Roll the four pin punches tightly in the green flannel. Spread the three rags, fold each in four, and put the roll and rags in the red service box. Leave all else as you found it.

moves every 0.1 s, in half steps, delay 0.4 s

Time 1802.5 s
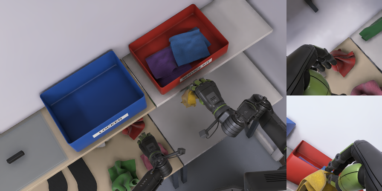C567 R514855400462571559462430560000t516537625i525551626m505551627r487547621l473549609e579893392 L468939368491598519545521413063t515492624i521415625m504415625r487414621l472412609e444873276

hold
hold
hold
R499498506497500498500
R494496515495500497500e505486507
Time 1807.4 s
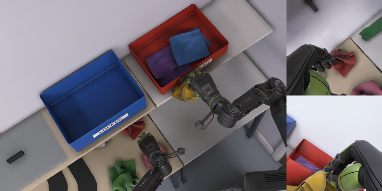C567 R511854404465576555459435564000t516537625i525551626m505551627r487547621l473549609e591874401 L468939368491598518545521413063t515492624i521415625m504415625r487414621l472412609e444873276

R508562493491500492500e511536497
R507562495491500492500e516534500
R509566496488500493500
R509562496490500494500
R508560493490500494500
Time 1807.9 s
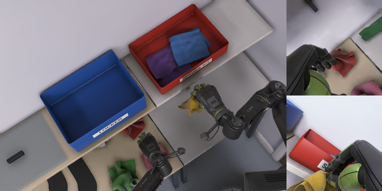C567 R516869399466577554459436565000t516537625i525551626m505551627r487547621l473549609e595882401 L468939368491598518545521413063t515492624i521415625m504415625r487414621l472412609e444873276

R509562491486500492500
R509562491485500489500
R510562490485500489500e513526493
R510560487484500491500e513524493
R511558485483500490500e511524492
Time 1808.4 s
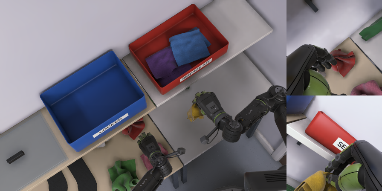C567 R518885397470583547455444570000t516537625i525551626m505551627r487547621l473549609e599892400 L468939368491598518545521413063t515492624i521415625m504415625r487414621l472412609e444873276

R511560485484500488500
R510560487484500488500
R510560487481500489500
R510560487479500488500
R509562489479500488500
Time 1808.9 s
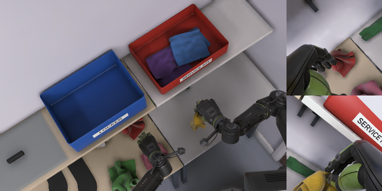C567 R520905394479592533451461578000t516537625i525551626m505551627r487547621l473549609e602900397 L468939368491598518545521413063t515492624i521415625m504415625r487414621l472412609e444873276

R508562491478500486500
R507562492477500485500e507516492
R506560494476500486500
R505550496479500488500
R505534496486500492500
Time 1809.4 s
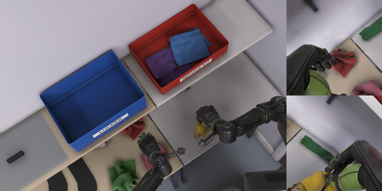C567 R523923390490598515447482583000t516537625i525551626m505551627r487547621l473549609e605908394 L468939368491598518545521413063t515492624i521415625m504415625r487414621l472412609e444873276

R504516497493500496500
hold
hold
R501496498
hold
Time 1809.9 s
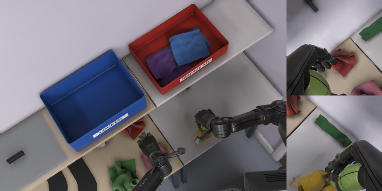C567 R524937388502600497447504585000t516537625i525551626m505551627r487547621l473549609e606912392 L468939368491598518545521413063t515492624i521415625m504415625r487414621l472412609e444873276

hold
hold
hold
hold
hold
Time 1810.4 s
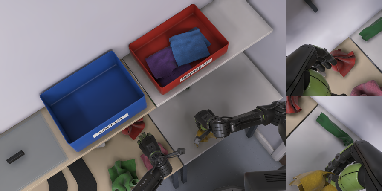C567 R524938387503600495447506584000t516538625i525552626m505551627r487547621l473549609e606913392 L468939368491598518545521413063t515492624i521415625m504415625r487414621l472412609e444873276

hold
hold
hold
hold
hold
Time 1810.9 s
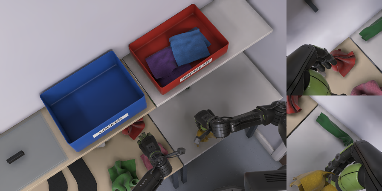C567 R524938387503600495447506584000t516538625i525552626m505551627r487547621l473549609e606913391 L468939368491598518545521413063t515492624i521415625m504415625r487414621l472412609e444873276

hold
hold
hold
hold
hold
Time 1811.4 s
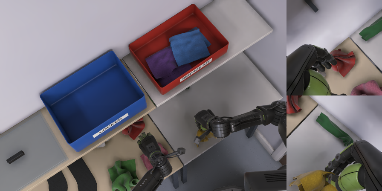C567 R524938387503600495447506584000t516538625i525552626m505551627r487547621l473549609e606913391 L468939368491598518545521413063t515492624i521415625m504415625r487414621l472412609e444873276

hold
hold
hold
hold
R504506497
R505514496498500499500
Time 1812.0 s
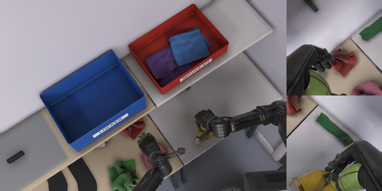C567 R524938387503600495447506584000t516538625i525552626m505551627r487547621l473549609e606913392 L468939368491598518545521413063t515492624i521415625m504415625r487414621l472412609e444873276

R506524494497500498500
R507532492496500495500
R506536494496500495500
R504536497495500497500
R502534501493500496500
